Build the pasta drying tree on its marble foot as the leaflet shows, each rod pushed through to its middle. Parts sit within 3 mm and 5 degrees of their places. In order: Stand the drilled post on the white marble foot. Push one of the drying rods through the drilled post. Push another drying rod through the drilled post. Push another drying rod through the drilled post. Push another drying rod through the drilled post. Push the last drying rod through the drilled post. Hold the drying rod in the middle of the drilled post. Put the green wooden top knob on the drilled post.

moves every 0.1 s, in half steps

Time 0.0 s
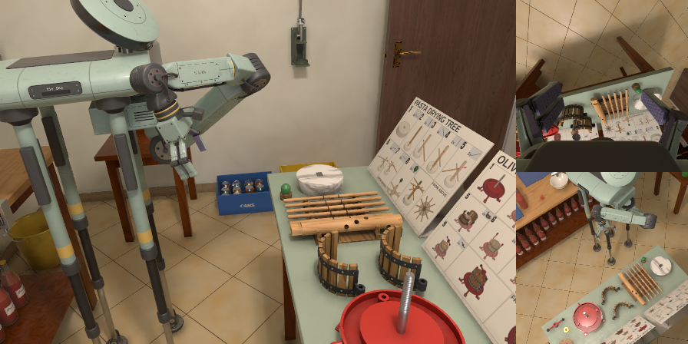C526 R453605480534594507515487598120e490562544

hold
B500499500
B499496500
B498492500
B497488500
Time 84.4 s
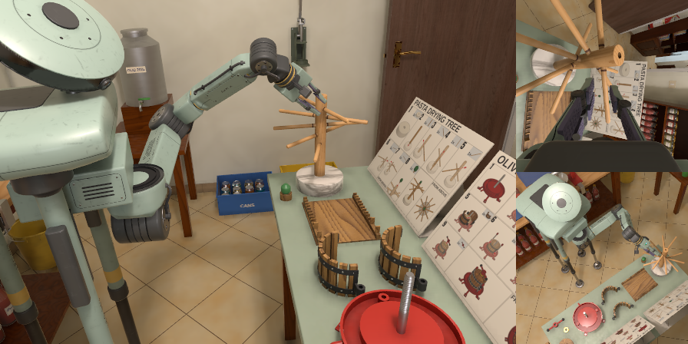C526 R536582524561566543568428514026e427592521

R478498509507534515500
R478500509510534515500
R476500510512534514500
R476502510512534514500
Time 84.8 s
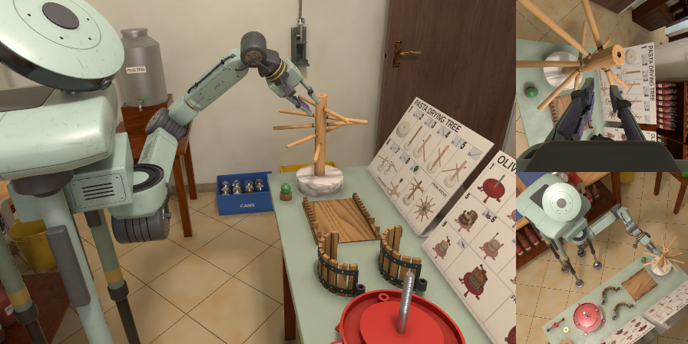C526 R531582525563570532576436491026e424595522

R476502513512534514500e482510502
R478504512514532514500e483504500
R476504513516532512500e483506500
R478504512514534511500
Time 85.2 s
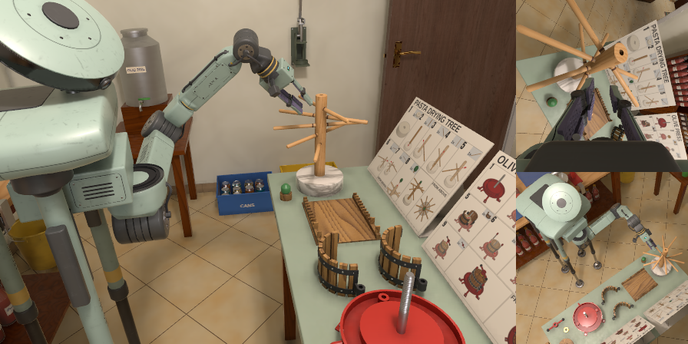C526 R526582528563574524577446466026e420597523

R479504513514534511500
R479504513517532511500
R478506515519532509500
R479506513519534509500
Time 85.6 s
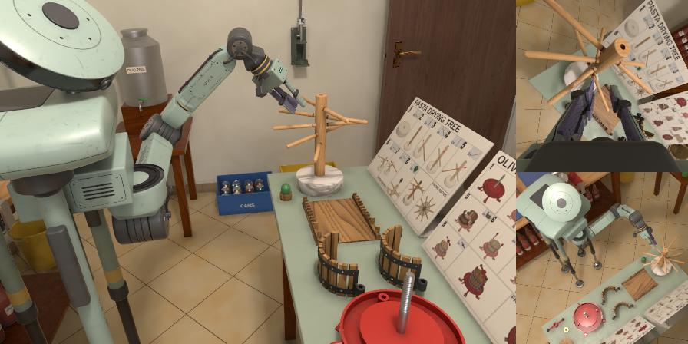C526 R522583531563576517569457442026e418600523

R481506515516532510500
R481506515516532510500e494502500
R482508513517534508500e487502499
R482508513517532508500e494504500
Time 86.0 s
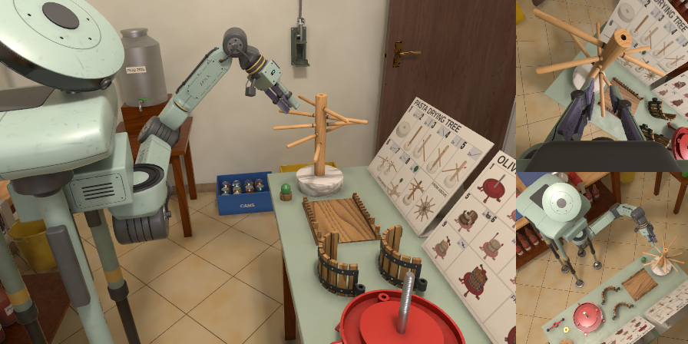C526 R518585534561578511554469422026e417601523

R485508513517532508500e501506501
R486508512520532508500e501506501
R486510512519532507500e494506500
R488510513519532507500
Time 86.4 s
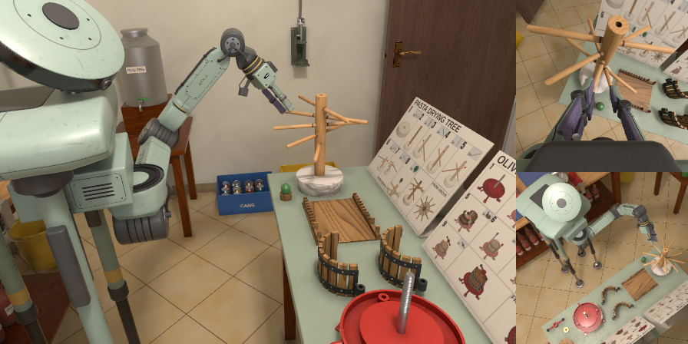C526 R514586536559580508535483408026e416603523

R490512513519534507500
R492514512517532505500
R496518510516528504500
R503520508513522504500
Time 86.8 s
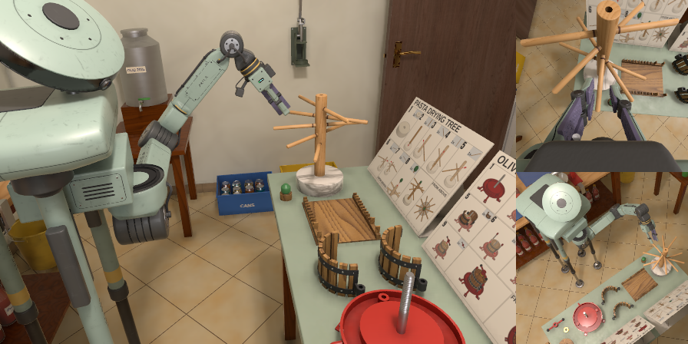C526 R513589539558582504513496401026e416605524

R513526504509514503500
R517526502
R511518500
hold
